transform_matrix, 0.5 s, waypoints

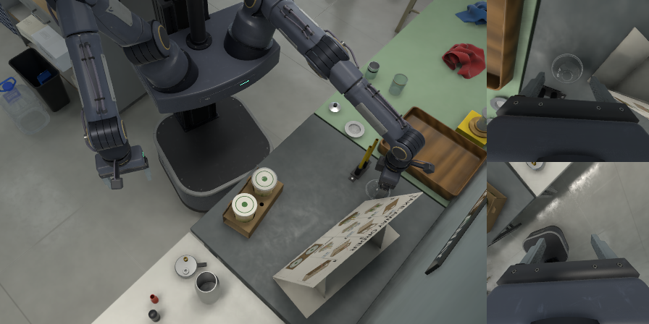R 384 -411 900, 0 0 -100, -26 -97 0, 90. L 681 265 731, 0 0 -100, 60 -80 0, 90. Base. Camera 981 -415 1911, -43 25 -87, 50 87 1
right matrix: 0.966 -0.259 0.002 0.384 -0.259 -0.966 -0.003 -0.411 0.003 0.002 -1.000 0.900; gripper: 0.090
left matrix: 0.803 0.596 0.000 0.681 0.596 -0.803 0.001 0.265 0.001 -0.001 -1.000 0.731; gripper: 0.090
base: 0.000 0.000 0.000

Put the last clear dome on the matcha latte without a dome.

right matrix: 0.966 -0.259 0.002 0.384 -0.259 -0.966 -0.002 -0.411 0.002 0.002 -1.000 0.900
left matrix: 0.798 0.603 0.000 0.680 0.603 -0.798 0.002 0.266 0.001 -0.002 -1.000 0.685
